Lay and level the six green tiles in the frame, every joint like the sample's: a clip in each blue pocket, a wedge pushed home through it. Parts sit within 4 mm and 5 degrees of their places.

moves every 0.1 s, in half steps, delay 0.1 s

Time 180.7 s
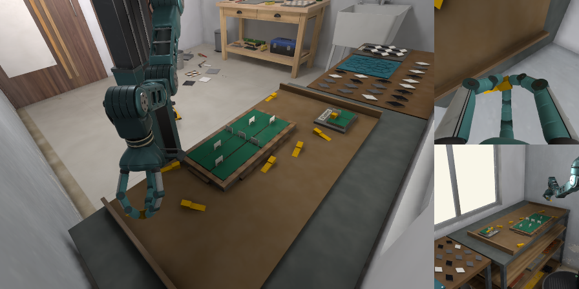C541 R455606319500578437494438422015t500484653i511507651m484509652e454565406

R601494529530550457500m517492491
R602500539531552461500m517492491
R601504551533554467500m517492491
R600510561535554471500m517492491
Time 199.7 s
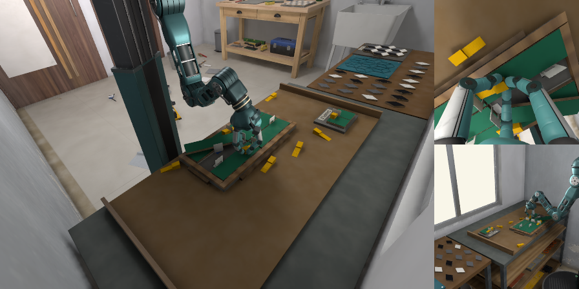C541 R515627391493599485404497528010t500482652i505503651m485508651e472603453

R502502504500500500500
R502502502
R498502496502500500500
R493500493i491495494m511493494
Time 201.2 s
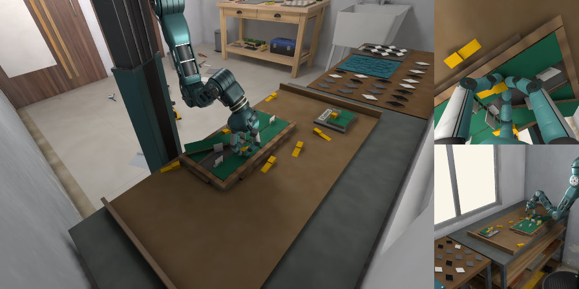C541 R513627389493599486404497527010t500482652i504503651m485508651e472603452

Rm511492494
R500502502502500498500m511491494
R502504504505502493500m511491494
R505508508507502491500m511491493
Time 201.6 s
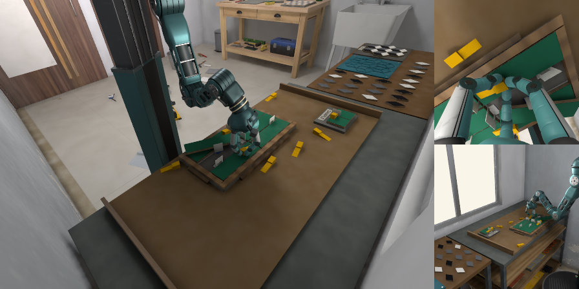C541 R513628389494599487404498527010t500482651i504503651m485509651e471603452

R505506508505500493500i492495495m511491493
R507504507504500496500m511491493
R509502509i493496495m510491493
R509502509502500498500m510491493
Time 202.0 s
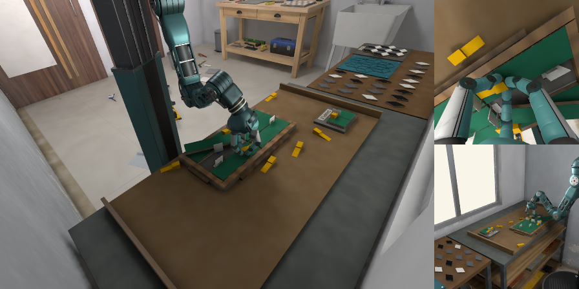C541 R514628391499600491404501528010t500482651i504503651m485508651e471603452

R507502509m510491494
R507502509i493496496m510491494
R509502509m510491494
R509502509m510491494
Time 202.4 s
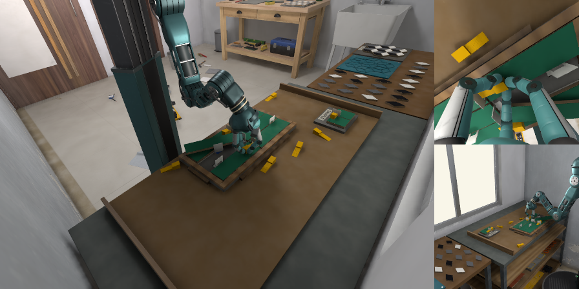C541 R516629393499600491404502528010t500482651i504503651m485508651e471604453

R509502509m510491494
R509502509m510490494
R509504509m510490494
R511504509m510490494
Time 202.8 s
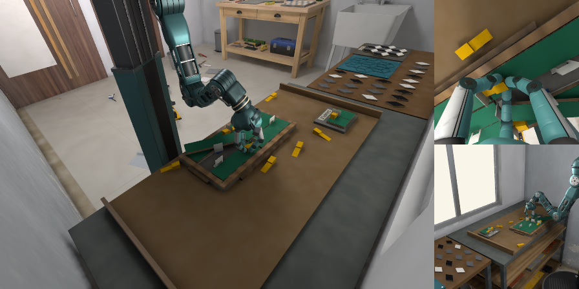C541 R517629394499600491404502528010t500482651i505503651m485508651e471604454

R513504513m510491494
R516504517m510491494
R516504517m510491494
R516504517m510491494
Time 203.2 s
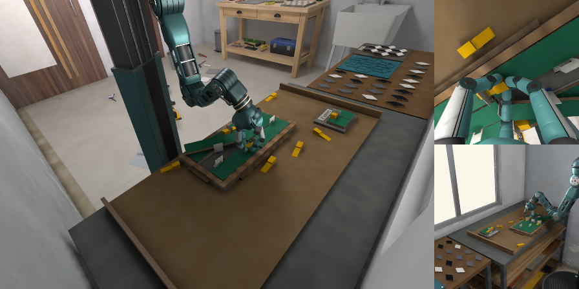C541 R519629396499600491404502528011t500482651i505503651m485508651e471604455

R515504515m510491494
R515504515i493496496m510491494
R515504515m510491494
Rt499510495m510490494
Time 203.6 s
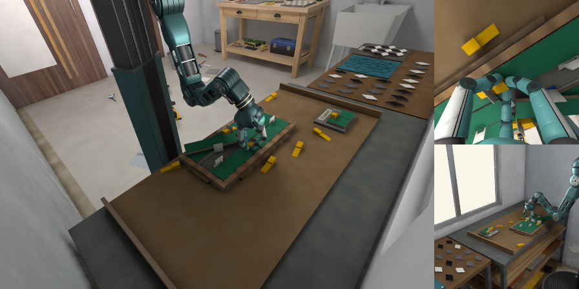C541 R520629397499600491404502528011t500482651i505503651m485508651e472604455

R502500500500500500500m510490494
R500502498m510491494
Rm510490494
Rt499511495m510490494
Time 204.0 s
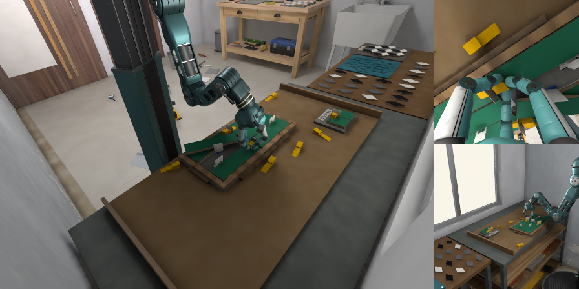C541 R521629398499600490404502528010t500482651i505503651m485509651e472604456

Rm510490494
Rm510490494
Ri494497497m510490494
R502504504m510490494
R505506506m510490494
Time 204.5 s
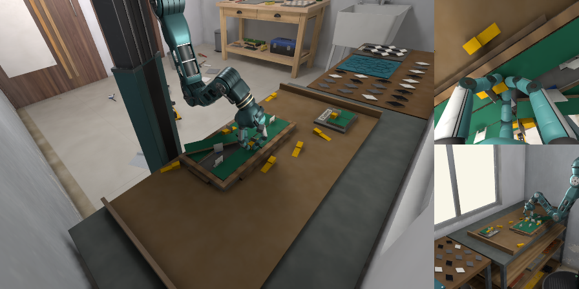C541 R521629398499600491404502528010t500482651i505503651m485509651e472604456

R505506506502498500500t499511495m510490494
Rm510490494
Rt499511495m509490494
Rt499511495m509490494
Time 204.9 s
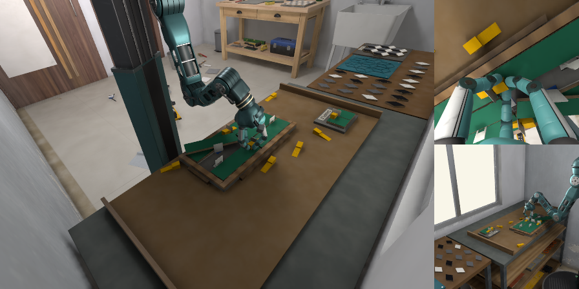C541 R521629398499600491404502527010t500482651i505503651m485508651e472604456

Rt499511495m509490494
R502506504t499511495m509490494
R500506500t499511495m509490495
R498506498t499511495m509490495
Rt499511495i495497497m509490494
Rt499511495m510490494
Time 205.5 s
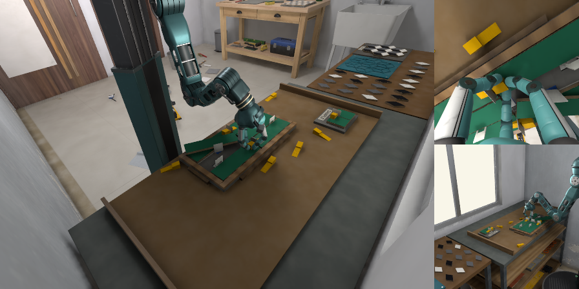C541 R521629398500600491404502527010t500482651i505503651m485509651e472604455

Rt499511495m509490494
Rt499511495m509490494
R500500500t499511495m509490495
Rt499511495m509490495
Rt499511495m510489494
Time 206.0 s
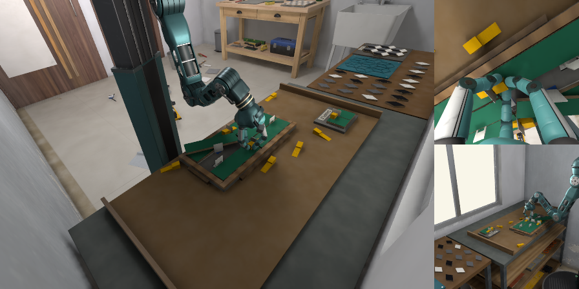C541 R520629398499600491404502527010t500482651i505503651m485509651e472604455

Rt499511495m510489494
Rt499511495i496498498m511489493
R500500500t499511495m510489493
Rt499511495m510489494
Rt499511495m510489494
Rt499511495m510489494
Rt500507497i497499499m507493496
Rt500502499i499500499m502498499
Rt500499500i501500500m499500500
Rt500499500i501501500m499501500
Rt500498500i502501500m498501500
Rt500498500i503501500m498501500
Rt500493500i509505500m493504500
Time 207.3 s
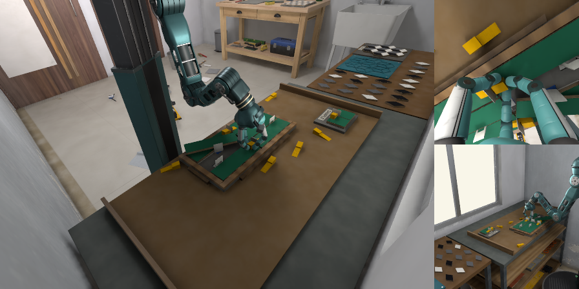C541 R520628398499600491404502527015t500479652i506504651m483510651e472604455

Rt500493501i514508501m493504501
Rt500495501i514508501
Rt500500501m495503501
Rt500501500m495503501
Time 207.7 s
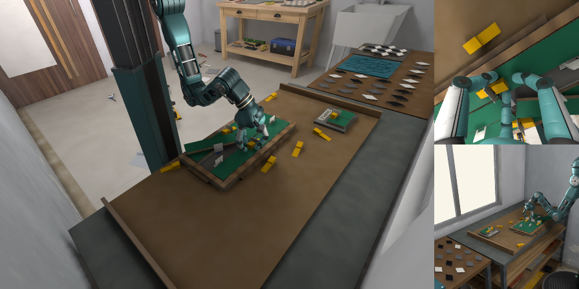C541 R520628398499600491404502527034t500472652i520511652m478513651e472604455

Rm495503502
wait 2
R500498500t500495500i505503500m491505501
R498492500t500490500i509505500m485509501
R498484498t500485500i513508500m479512500
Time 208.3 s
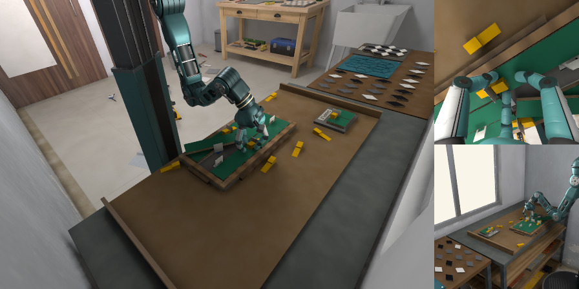C541 R520628398499600491404502527039t500472652i523514652m474515652e472604455

R498474500t500483500i515509500m477513498
R488464503t500483500i516509500m476514497
R470456507m481511497
R433462512500498498500
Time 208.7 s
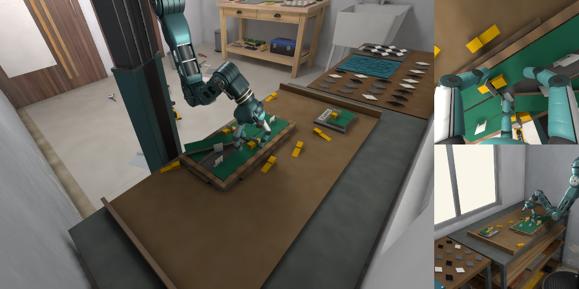C541 R520624398499600491404502527078t500455652i537522652m453527652e473603453

R401474519500498496500m504498501
R384486523502496496500m513493502
R386488523502496496500m514492502
R407492519
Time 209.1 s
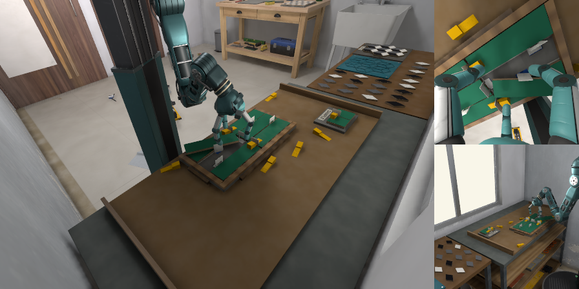C541 R505617400502600491404504526099t500447652i546526652m442533651e465605456

R433494514502498498500
R465498507
hold
hold
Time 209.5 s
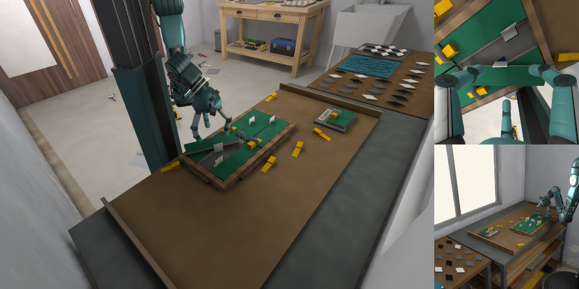C541 R487616404505600492403507524090t500447652i546527652m453527652e459607458

hold
hold
hold
hold
R504516500
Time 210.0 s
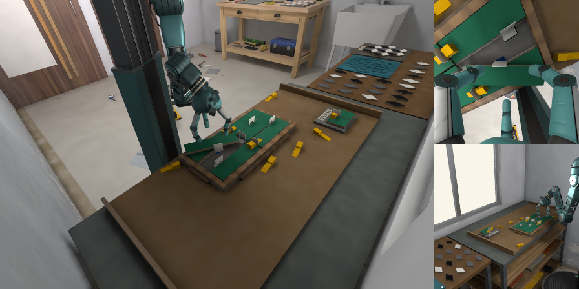C541 R487616404504600492403506524090t500447652i546527652m453527652e459607458

R508534499498500500500
R510544499
R508542497
R504538498
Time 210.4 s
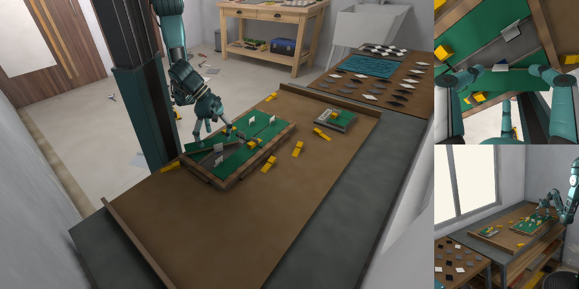C541 R489622404504600491403506524090t500447652i546527652m453527652e459608462

R502534496
R500522498
R500508500
Rm500500501
